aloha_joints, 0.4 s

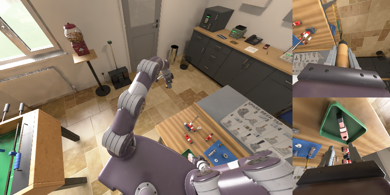R joints 45 40 80 87 -34 -50 -31, 259 -252 77, 49 12 -86, -24 97 0, 46. L joints 0 54 5 65 23 46 -69, 632 123 328, 21 -28 -94, 81 59 0, 31. Torso joints 941. Base. Camera 8 32 959, 54 27 -80, 44 -90 0
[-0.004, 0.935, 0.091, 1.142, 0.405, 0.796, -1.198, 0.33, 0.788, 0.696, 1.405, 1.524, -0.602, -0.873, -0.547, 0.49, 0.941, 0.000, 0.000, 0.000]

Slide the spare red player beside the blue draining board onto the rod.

[-0.004, 0.932, 0.092, 1.146, 0.406, 0.795, -1.200, 0.23, 0.518, 0.684, 1.296, 1.480, -0.318, -0.860, -0.184, 0.49, 0.941, 0.000, 0.000, 0.000]
